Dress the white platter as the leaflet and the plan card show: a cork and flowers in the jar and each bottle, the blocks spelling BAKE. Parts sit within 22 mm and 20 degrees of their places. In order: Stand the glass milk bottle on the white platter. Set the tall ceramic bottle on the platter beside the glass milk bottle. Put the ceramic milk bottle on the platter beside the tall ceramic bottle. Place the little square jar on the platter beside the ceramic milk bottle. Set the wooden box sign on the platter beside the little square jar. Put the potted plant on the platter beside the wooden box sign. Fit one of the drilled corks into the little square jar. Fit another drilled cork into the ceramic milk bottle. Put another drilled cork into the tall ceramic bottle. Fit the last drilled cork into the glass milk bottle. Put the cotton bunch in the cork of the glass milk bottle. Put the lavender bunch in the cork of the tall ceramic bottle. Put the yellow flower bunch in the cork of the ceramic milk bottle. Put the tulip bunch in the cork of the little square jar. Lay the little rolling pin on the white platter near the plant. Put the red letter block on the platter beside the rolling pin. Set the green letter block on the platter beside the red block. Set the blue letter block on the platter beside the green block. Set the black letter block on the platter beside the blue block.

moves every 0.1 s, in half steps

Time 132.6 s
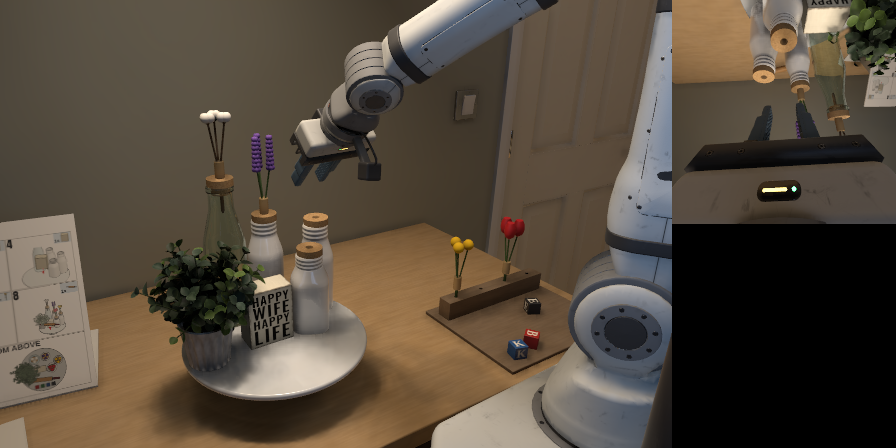C521 R491556450460573556418500443034e586473376

R559476517490494492500
R558478521490494492500
R561480527490494492500
R562484533490494492500
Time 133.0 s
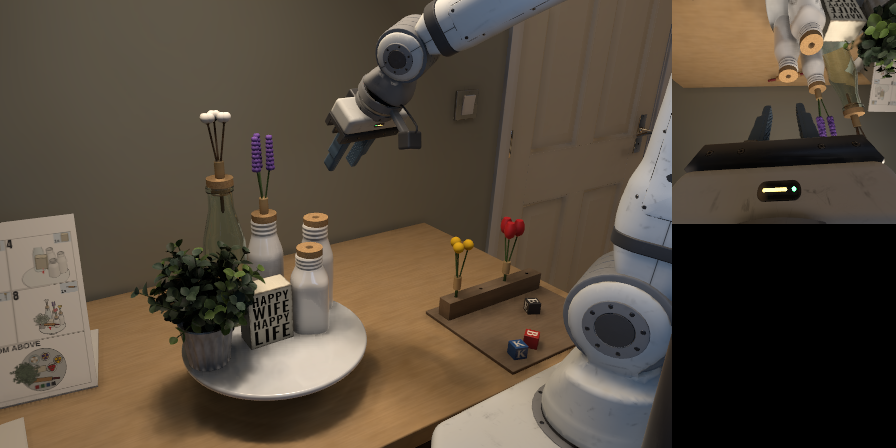C521 R504552455462579548421499439034e592474370

R565490540492492493500
R570494547492490493500
R578498550492490493500
R583504550494490492500
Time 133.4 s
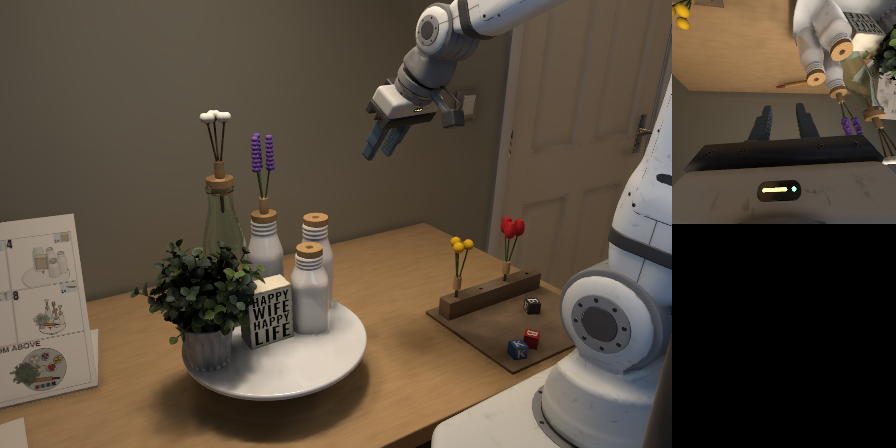C521 R520551465463583541425499433034e591474367

R587516550495490494500
R592526548496488495500
R596538541497486495500
R595544533500486496500
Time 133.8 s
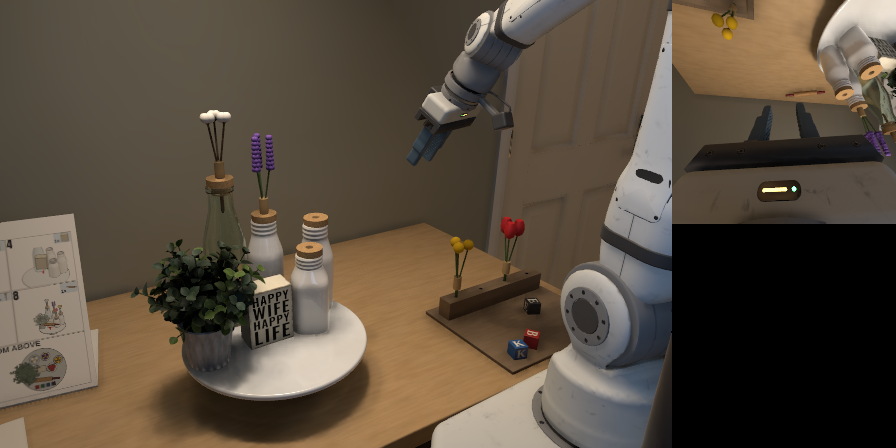C521 R540557474461585535432499426034e586474370

R593552525501488497500
R592560517502486499500
R588566514503486503500
R583570512504486505500
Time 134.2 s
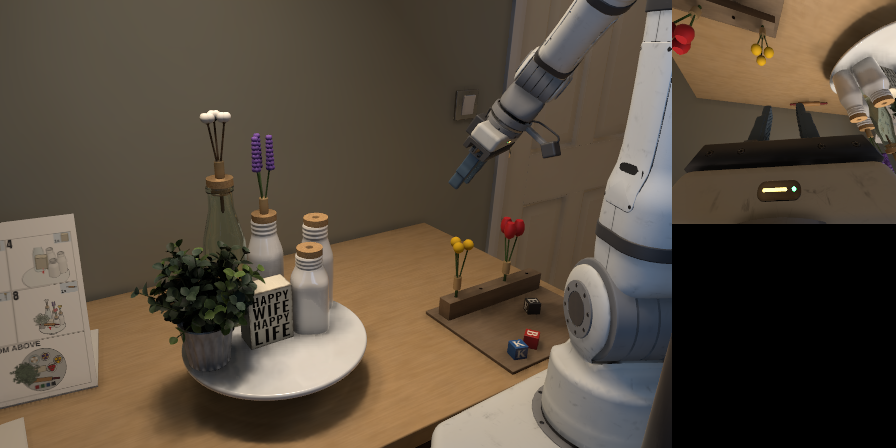C521 R559569478456584533440500420034e584473377

R579574508505484506500
R573578506506484508500
R566584505507484510500
R555590505508484512500
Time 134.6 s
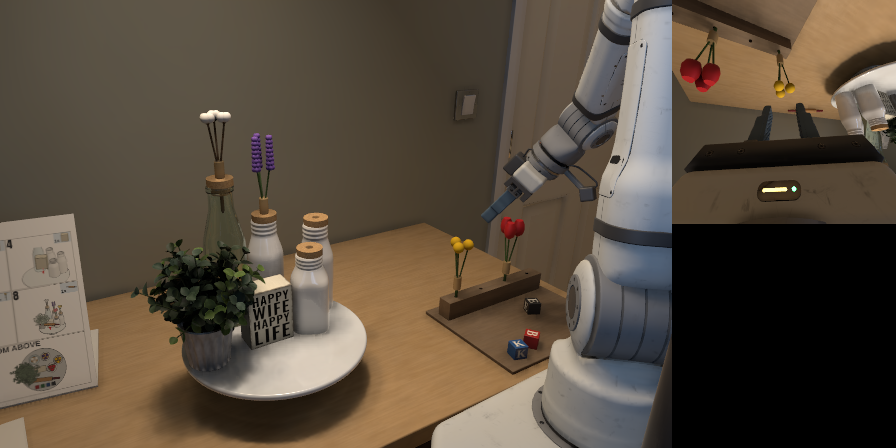C521 R574586480446579531450499413034e588475395

R541596508509484514500
R525598511510482517500
R496596515511482519500
R473590519509484520500
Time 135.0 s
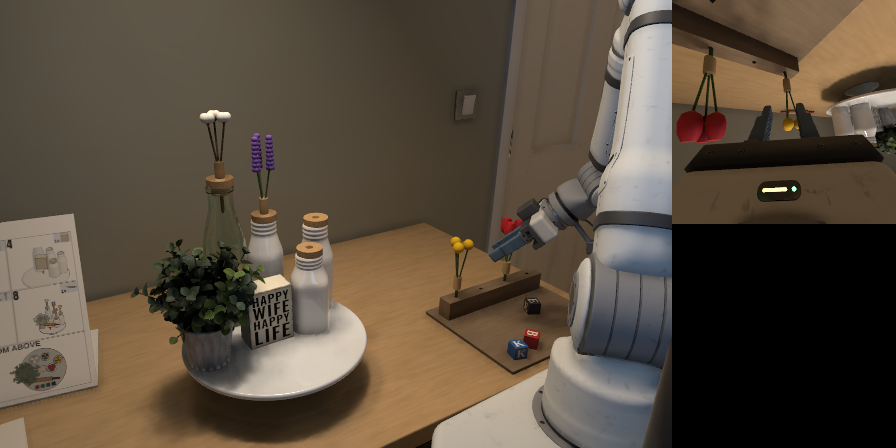C521 R577607483432568528461500408034e600485420

R461572516508486516500
R464548512506490513500
R478522506
hold
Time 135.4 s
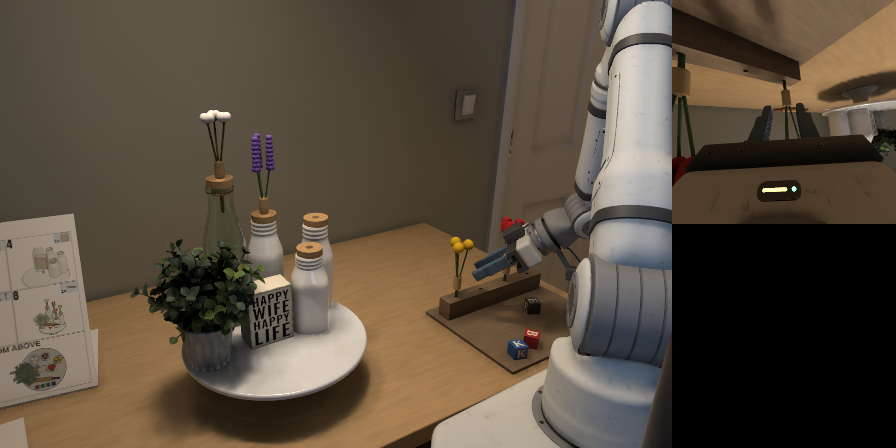C521 R571616485426562526467500406034e604494435

hold
R500500500
hold
hold
hold
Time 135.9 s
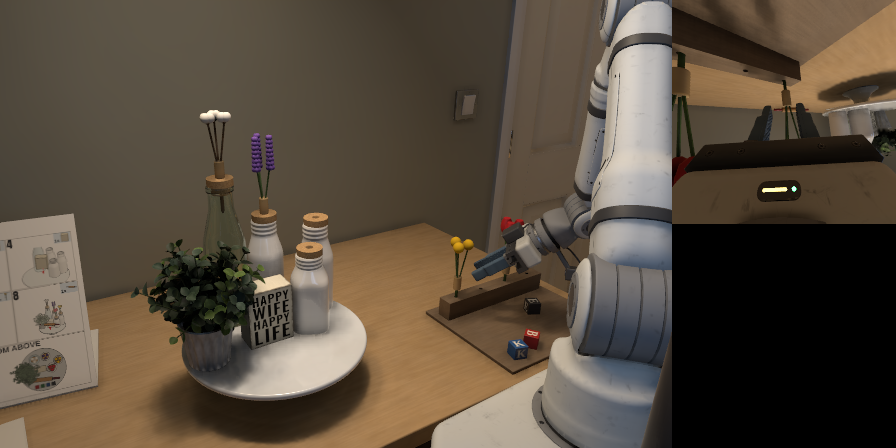C521 R570616485426562526467500406034e604494435

R484510503
R468522506
R462528509
R467528509
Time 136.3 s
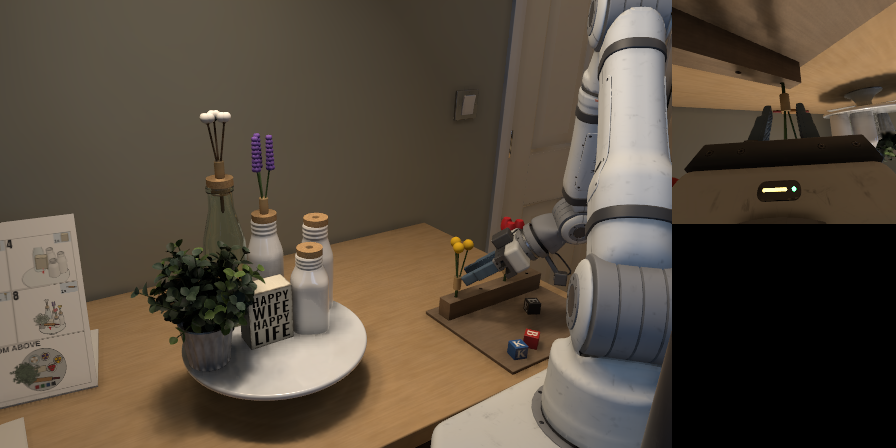C521 R565620486426562526467500406034e601497439

R473522508
R481516507
R490508502
hold
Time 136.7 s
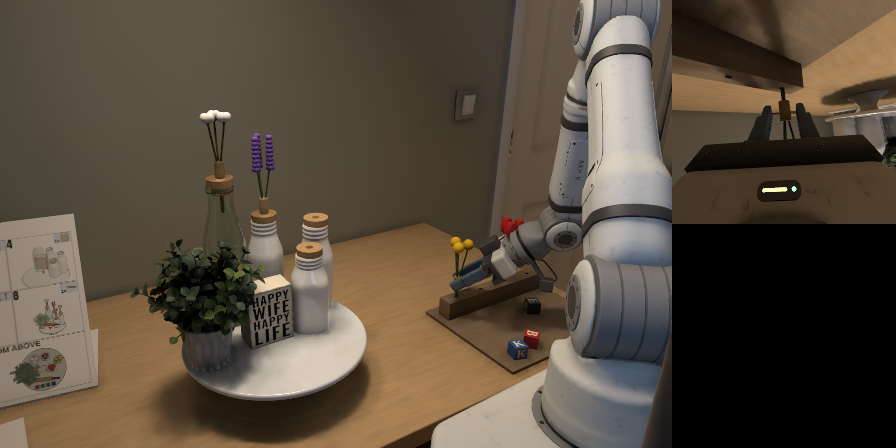C521 R561624488426562526467500406034e599500443

R500500500
hold
R500500500500500500474
hold
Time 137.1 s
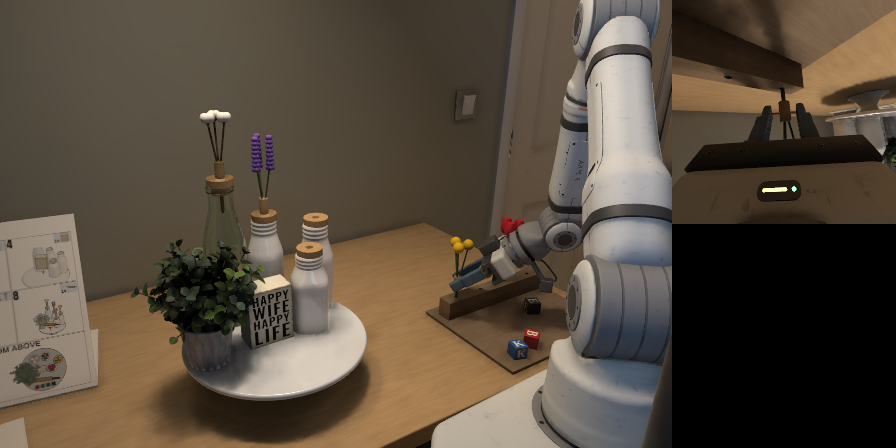C521 R561624488426562526467500406030e599500443

hold
hold
hold
hold
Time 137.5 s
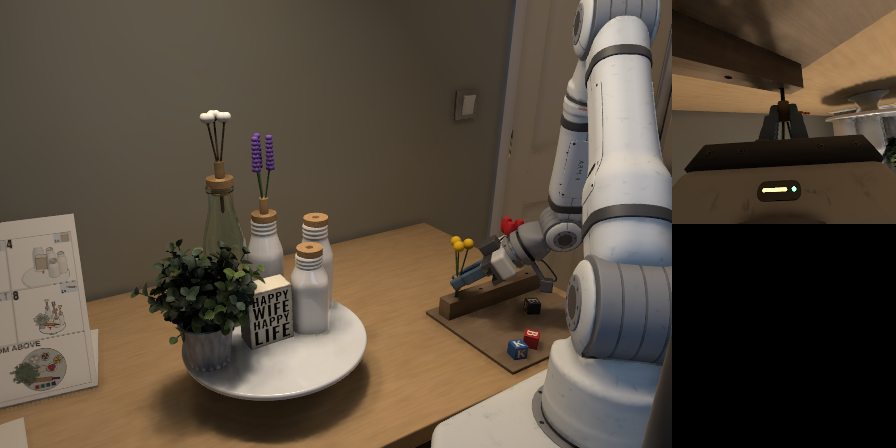C521 R561624488426562526467500406015e599500443

R500496500
R500478500
R500460500
R500450500
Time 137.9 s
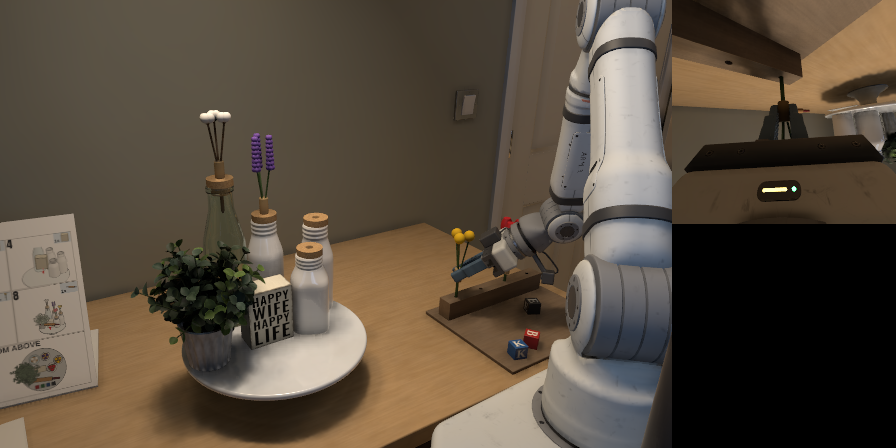C521 R561618488426562526467500406015e598497440

R500448500
R498446501501500502500
R495444498
R479430492502498504500
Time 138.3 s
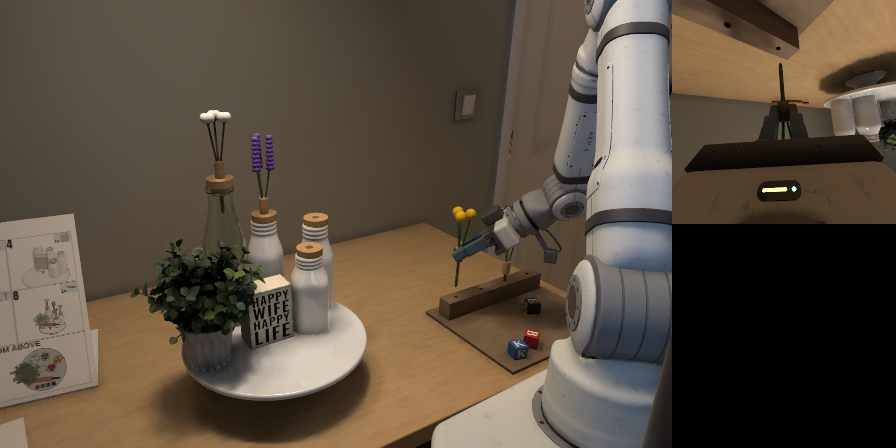C521 R560606487425561527467500406015e596490430

R464416488502500508500
R448412482502500508500
R440414479503500507500
R433416478503498505500
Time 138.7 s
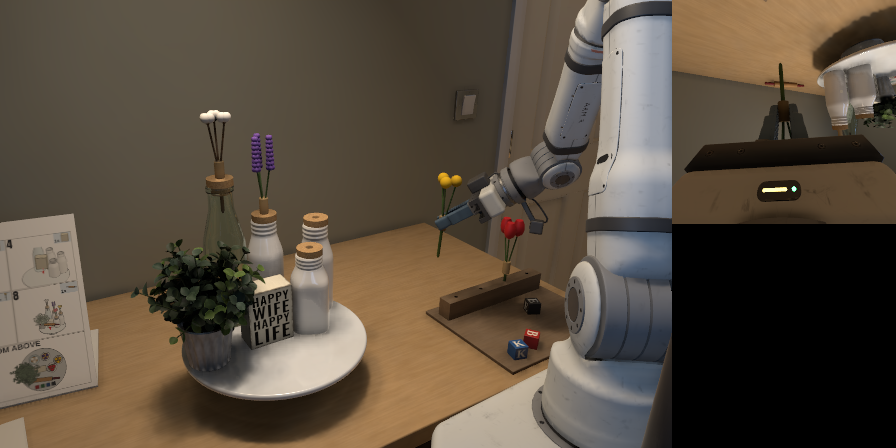C521 R548588483423557528467501406015e589481414

R429420475501498506500
R427424474
R425426475502500504500
R420428475
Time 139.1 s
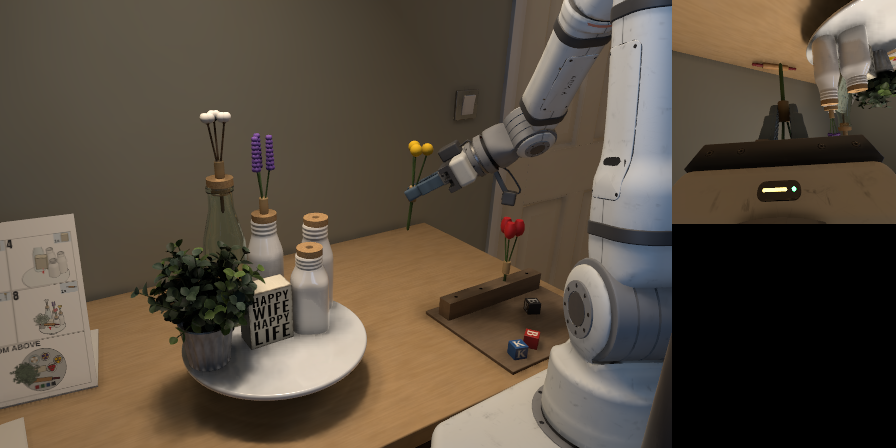C521 R532571478421555528467500406015e583475397

R419432473
R417438472500500500500
R414442471499500498500
R411450469
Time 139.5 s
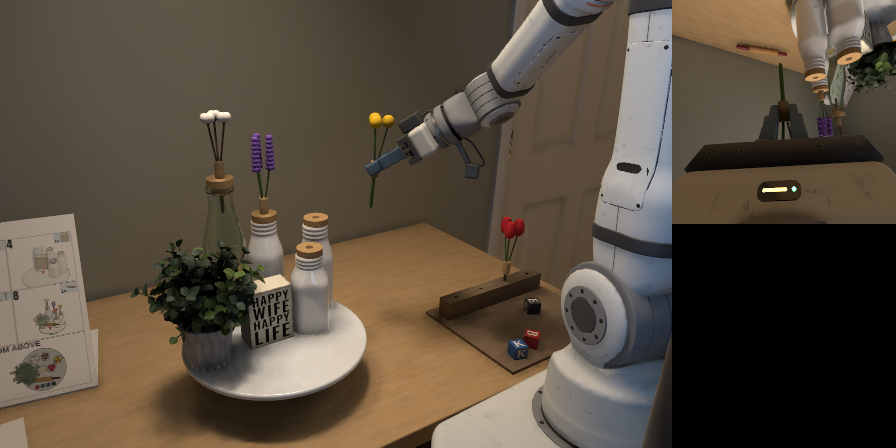C521 R514558472422556528467500406015e582474384

R408458468499500498500
R405474467498500496500
R410492467497500495500
R433514474497498495500
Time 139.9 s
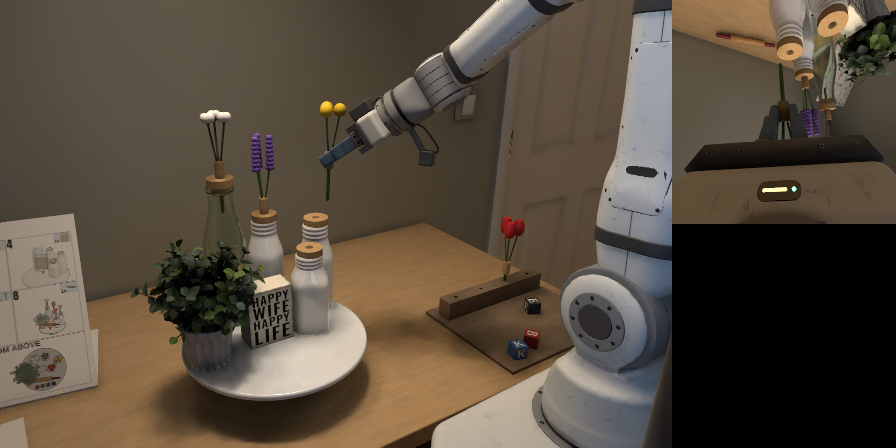C521 R494554465424559527467500406015e582474380

R459528484
R481524493499500498500
hold
hold
